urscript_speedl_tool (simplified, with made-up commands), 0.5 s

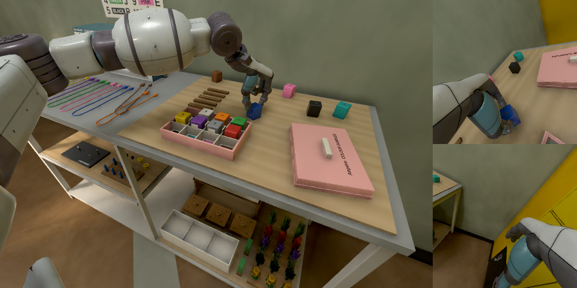R 704 132 -84, 0 100 0, 64 0 77, 119, tips 21 -14 152, 30 130 154, 6 130 155. L 133 316 611, 3 100 2, -85 4 -53, 20, tips 21 -29 154, 23 -85 155, 9 -54 93. Base. Head 40 39. Camera 380, 0 63 78, 100 0 0

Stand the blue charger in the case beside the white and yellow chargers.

right: speedl(in_tool([0.000, 0.000, 0.000, 0.00, 0.00, 0.00]), a=5)
right: rq_move(0)
right: set_thumb([0.000, 0.000, 0.000])
right: set_index([0.000, 0.000, 0.000])
right: set_middle([0.000, 0.000, 0.000])
left: speedl(in_tool([-0.006, 0.008, -0.049, 0.01, 0.01, 0.10]), a=5)
left: rq_move(247)
left: set_thumb([0.001, -0.021, -0.003])
left: set_index([0.003, 0.020, -0.002])
left: set_middle([0.000, 0.002, -0.015])
set_base([0.000, 0.000, 0.000])
set_head([0.00, 0.00])
